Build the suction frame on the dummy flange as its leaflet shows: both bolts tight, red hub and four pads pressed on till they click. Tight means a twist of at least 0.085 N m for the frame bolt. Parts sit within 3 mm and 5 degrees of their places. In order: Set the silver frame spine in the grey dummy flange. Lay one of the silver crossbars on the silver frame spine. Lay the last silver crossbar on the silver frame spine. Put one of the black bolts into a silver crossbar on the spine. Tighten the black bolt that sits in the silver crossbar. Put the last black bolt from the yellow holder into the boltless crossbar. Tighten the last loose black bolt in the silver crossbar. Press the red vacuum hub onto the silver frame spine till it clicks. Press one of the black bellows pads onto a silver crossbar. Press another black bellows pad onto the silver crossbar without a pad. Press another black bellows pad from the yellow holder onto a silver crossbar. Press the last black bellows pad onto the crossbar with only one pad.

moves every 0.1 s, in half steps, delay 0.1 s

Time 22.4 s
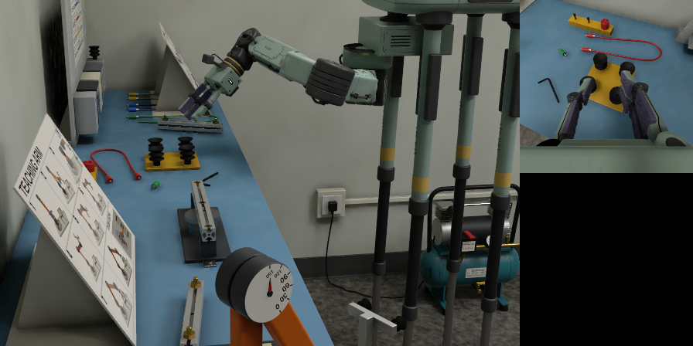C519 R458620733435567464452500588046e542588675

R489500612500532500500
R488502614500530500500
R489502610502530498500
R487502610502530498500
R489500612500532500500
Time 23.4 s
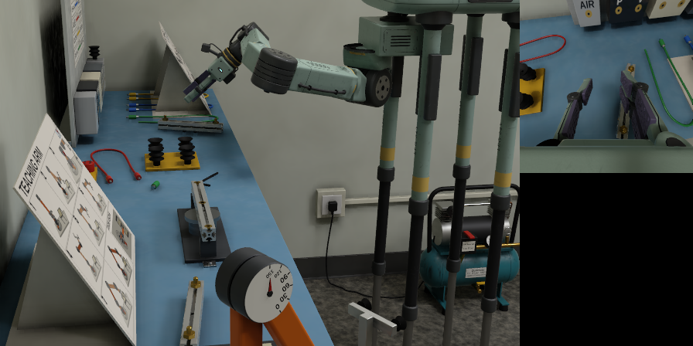C519 R452621790427568503505500600046e510586698

R493522556500524500500
R497524530502518500500
R499522512502514500500
hold
hold
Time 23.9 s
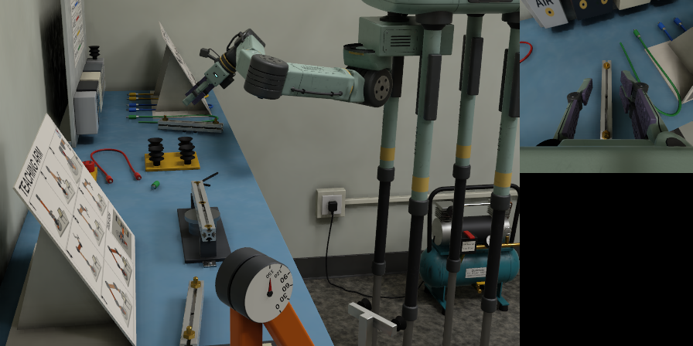C519 R451627801429568516522500598046e505590702

hold
R500524500
R500548500
R500560500
R500554500
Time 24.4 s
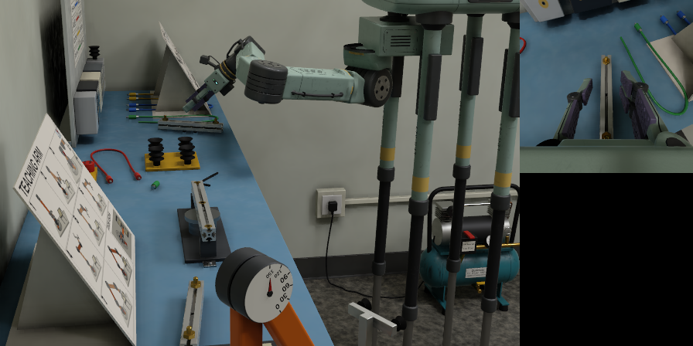C519 R451633801429568516522500597046e505593701

R500542500
R500534500
R500524500
R500518500
hold
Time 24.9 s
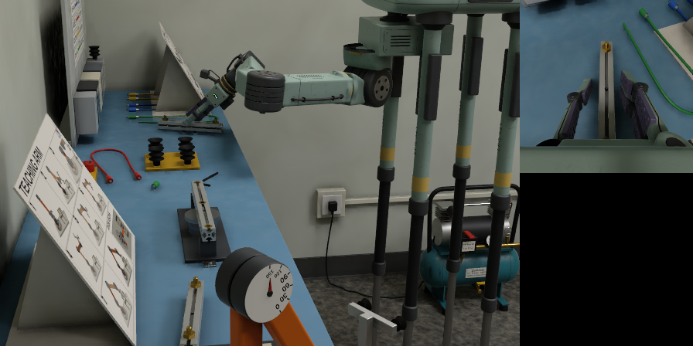C519 R451643801429568516522500597046e504599701

R500502500
hold
R500500500500500500467
hold
hold
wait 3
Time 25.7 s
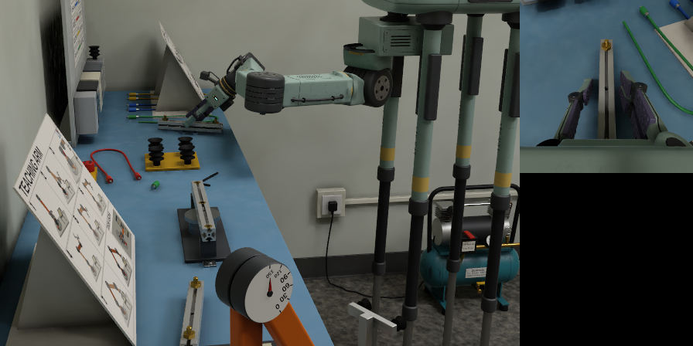C519 R451643801429568516522500597041e504600701

hold
hold
hold
hold
hold
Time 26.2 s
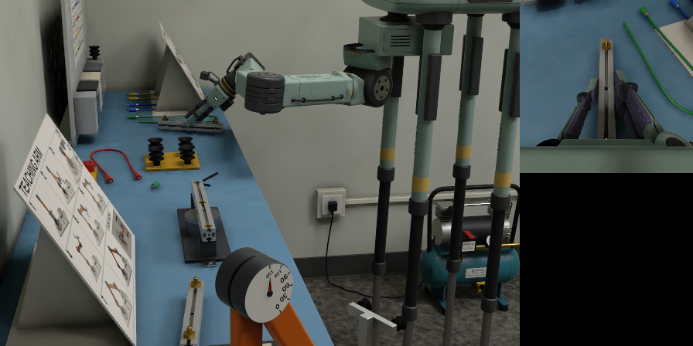C519 R451643801429568516522500597025e504600701

hold
R500486500
R500470500
R500446500e504466501
R502432500e506456501
R500422500
R500424500
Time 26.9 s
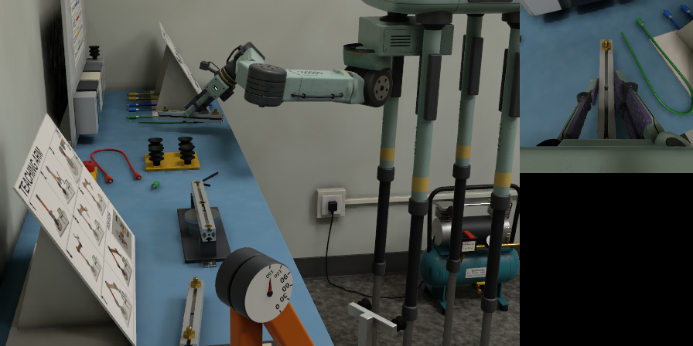C519 R451634801429568516522500597025e505594701

R500434500
R500452500
R500474500500500500500
hold
R500498500
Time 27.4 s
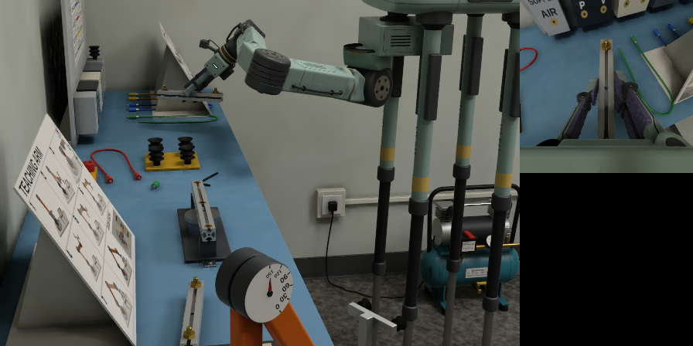C519 R451620801429568516522500597025e506587702

hold
hold
B500502500
B500506500
B500511500
B500515500
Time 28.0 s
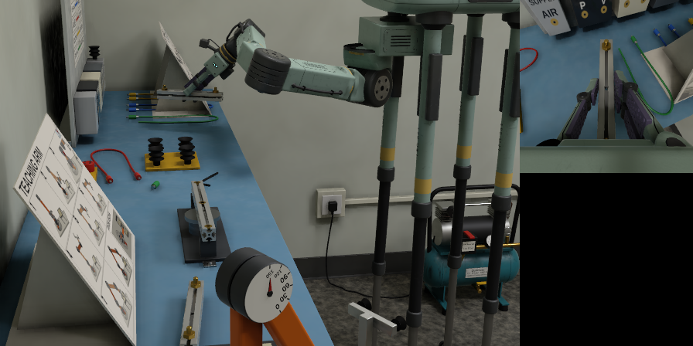C519 R451620800429568516522500597025e506587701

B500519500
B500523500
B500528500
B500531500
B500534501
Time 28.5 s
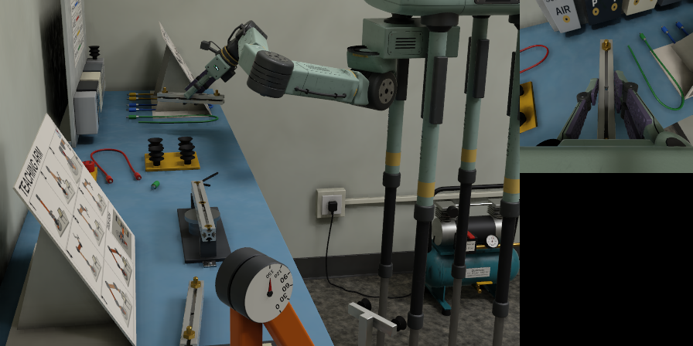C519 R452620790429568516522500597025e508587691

B500537501
B499540500
B499542500
B500543500
B500544500
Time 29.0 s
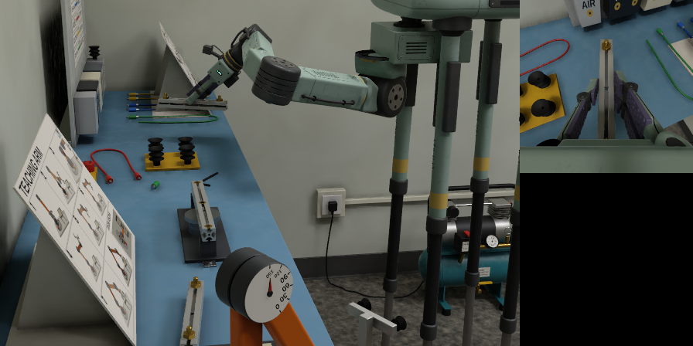C519 R456620770429568516522500597025e511587671

B500546500
B500546501
B500546501
B500545500
B499546500
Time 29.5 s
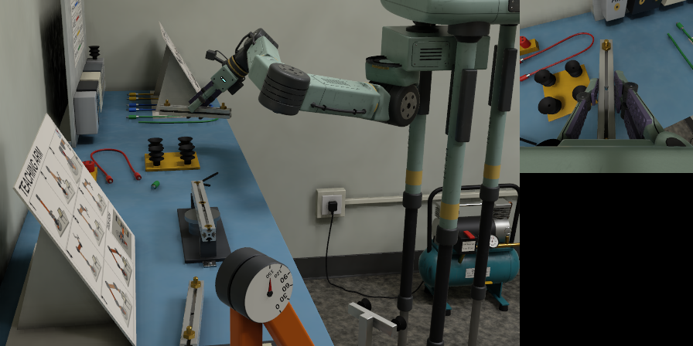C519 R459619747429568516522500598025e515587648

B499545500
B500543501
B500540500
B500536500
B500535500
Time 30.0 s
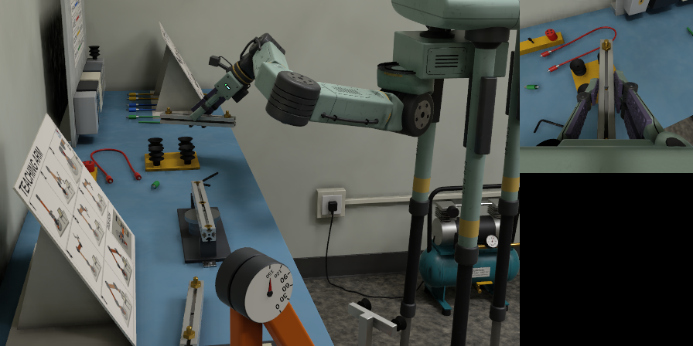C519 R462619724429568516522500598025e518587625

B500531501
B500528500
B500524500
B500520500
B500516500
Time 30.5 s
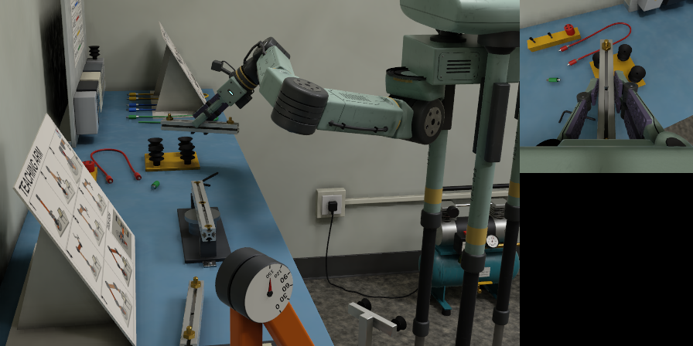C519 R465619709429568516522500598025e521587610

B500512500
B500507500
hold
R500500502
hold
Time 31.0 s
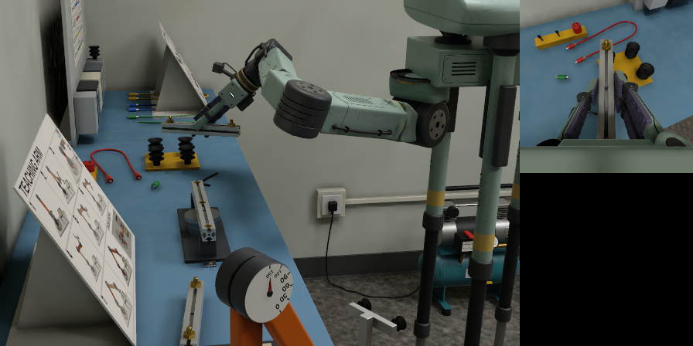C519 R466619703429568516522500598025e522587605

hold
R502498492
R502498455500494500500
R504498415500490500500
R505496390500488500500
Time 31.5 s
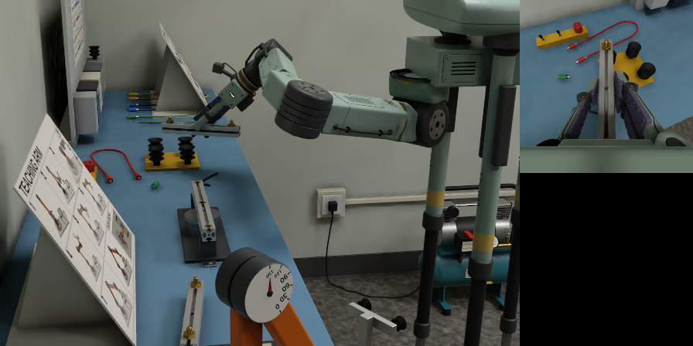C519 R466620701429568515521500598025e523587603

R506496388500486500500
R505496392500486500500
R505496390500486500500
R505496390500486500500
R505498390500486500500
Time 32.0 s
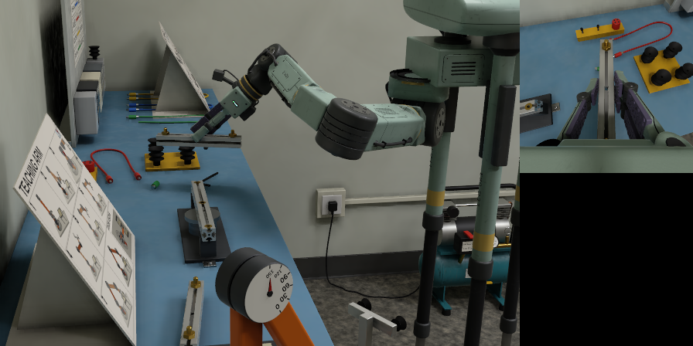C519 R467619672427568507509500600025e543593584

R506498386500486500500
R507498393500486500500
R504504402498484500500
R504508415498484500500
R503514435500486500500
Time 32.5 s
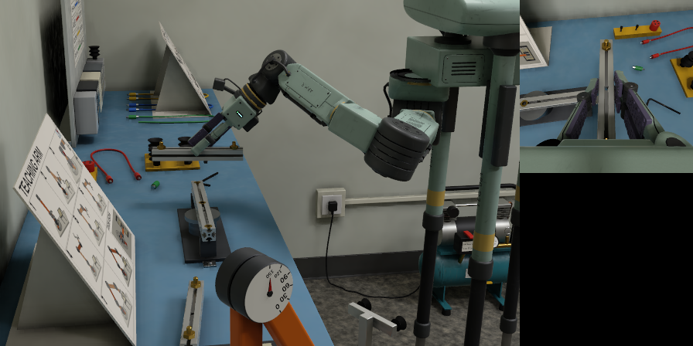C519 R468619644427568498497499600025e564599574

R502516455500488500500
R502518476500490500500
R501514488500492500500
R501512496500494500500
R500510498
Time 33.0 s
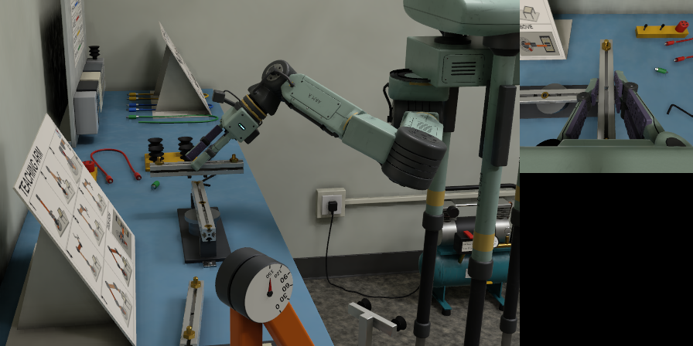C519 R469623633427568491487499599025e571602572

hold
hold
hold
R501500502
R501504502
hold
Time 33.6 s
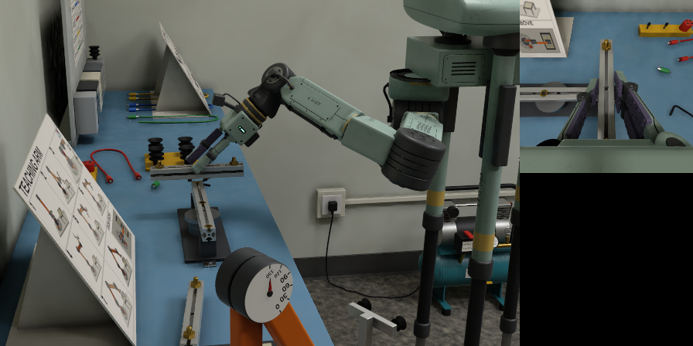C519 R469624633428568490485499599025e570602572

R500504500
R502506500
R502508500
R500510500
R500512500
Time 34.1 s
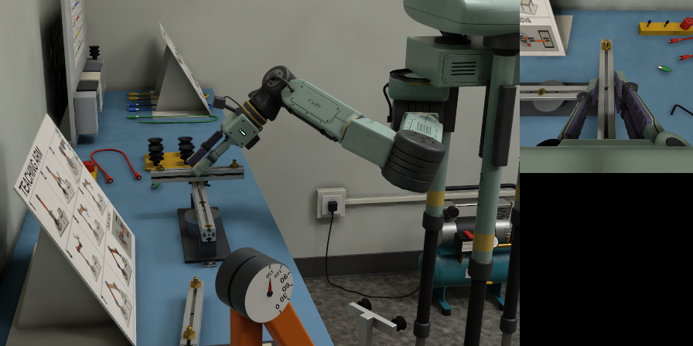C519 R469626633428568490485499599025e570603572

hold
hold
R500504500500498500516
hold
hold
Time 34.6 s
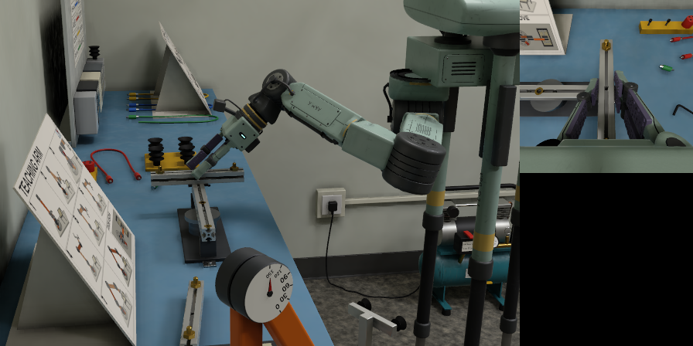C519 R469627633427568489485500599026e571604572

hold
hold
hold
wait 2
R500462500
R500426492500498500505e499450504
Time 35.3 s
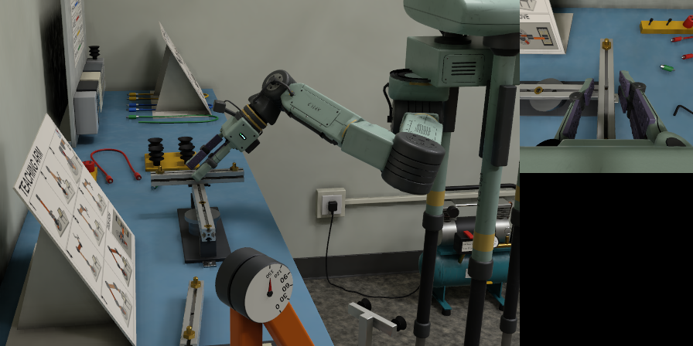C519 R469628633428568489485500599041e570604572

R503422462500488500500e512448503
R503446425500478500500
R503476398500470500500
R504496386500464502500
R507506384500462502500
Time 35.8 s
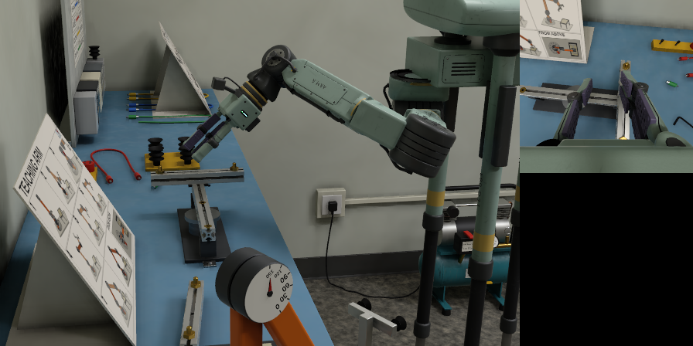C519 R469614620430568480472499596046e575596572

R507508382498462501500
R505508382498462500500
R505508382498462500500
R507508382498462501500
R507508382498462501500
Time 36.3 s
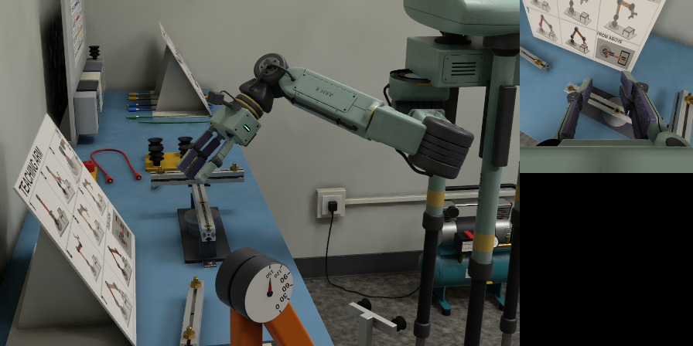C519 R471615590440568457442500581046e582597571

R507508382498462501500
R506506386498464501500
R506508386498464501500
R506508386498464501500
R506508386498462501500
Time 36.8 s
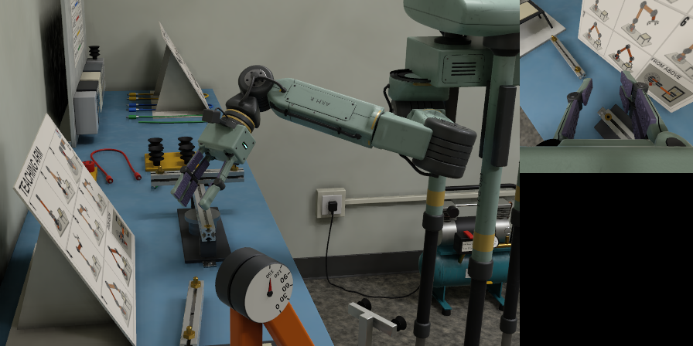C519 R472617560457566439419500558046e583597571

R506506386498462501500
R506508388498464500500
R506508388498464500500
R507512391498462500500
R505516399496464501500
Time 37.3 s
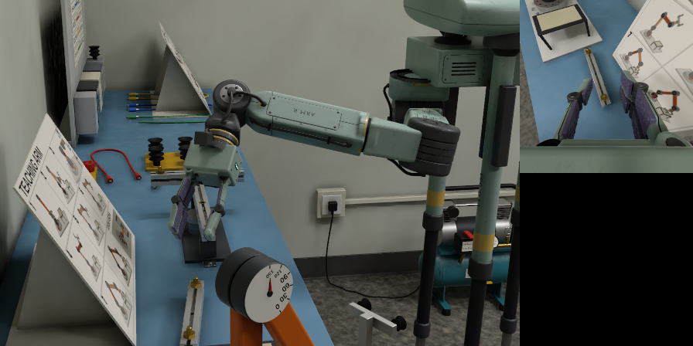C519 R474620530479566428404500528046e576596572

R505522419496468501500
R503524445498474501500
R501524471498480501500
R499524487498486500500
R497516497
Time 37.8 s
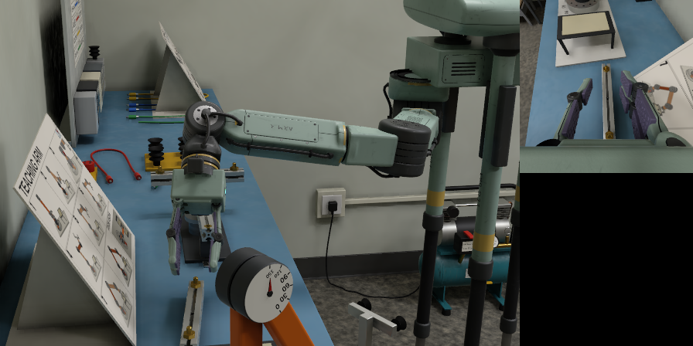C519 R476625511499565424400500501046e564598574

hold
hold
hold
hold
hold
R498524501
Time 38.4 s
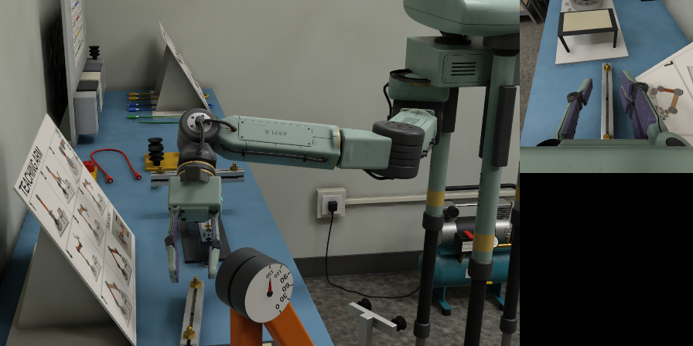C519 R475627511502564423400501498046e562599575

R497546503
R497558503
R498556501
R500546500
R500536500
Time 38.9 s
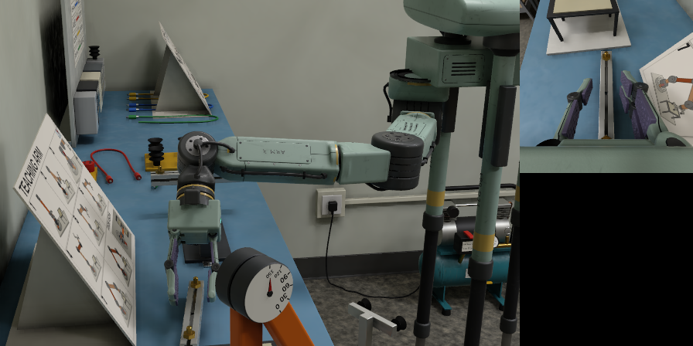C519 R475638511502564423400501498046e563604574

R500524500
R500516500
R500508500
hold
hold
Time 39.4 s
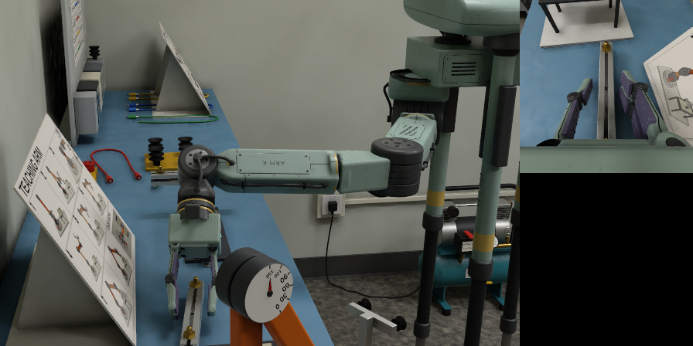C519 R475643511502564423400501498046e563607574

R500500500500500502467
hold
hold
hold
hold
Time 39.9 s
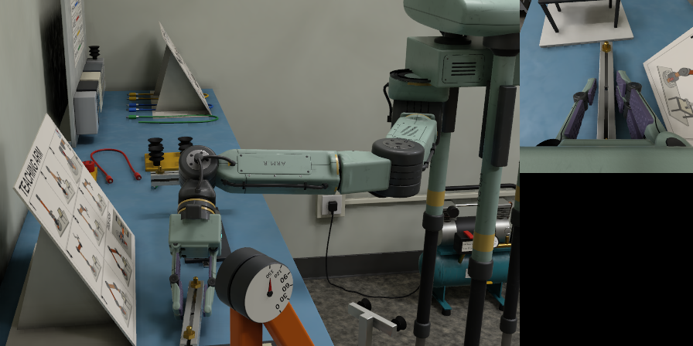C519 R475643511501564423400500498029e563607574

hold
hold
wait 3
R500484500
R500466500
R500444500
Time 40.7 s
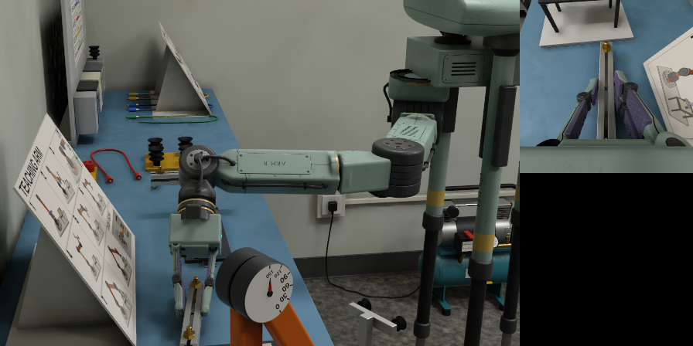C519 R475643511501564423400500498025e563607574

R500434500
R500434500
R500448500
R500472500
hold
